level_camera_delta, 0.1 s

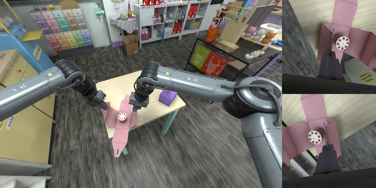R -37 513 314, -28 96 2, 96 28 -6, 1. L -214 511 324, 28 96 -1, 96 -28 -5, 1. Base. Camera 670, 0 77 64, 100 0 0

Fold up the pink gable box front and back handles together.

R472499501501500512501 L528499497499500488501 B500500500
